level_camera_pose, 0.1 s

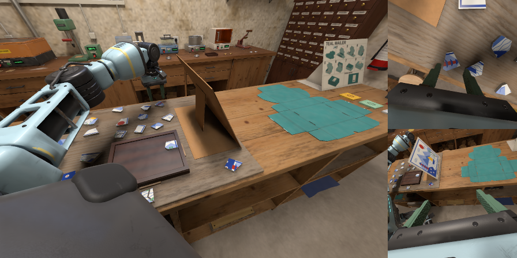R 518 -34 22, -35 64 68, 89 1 45, 110. L -194 323 622, -2 100 0, -84 -1 -54, 53. Base. Head 38 41. Camera 384, 0 66 75, 100 0 0
R629492256465564568589501545110 L452581406498600500416499446053 B500500500 E500500

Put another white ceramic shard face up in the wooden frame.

R629492255 L452582406498600501416499446053
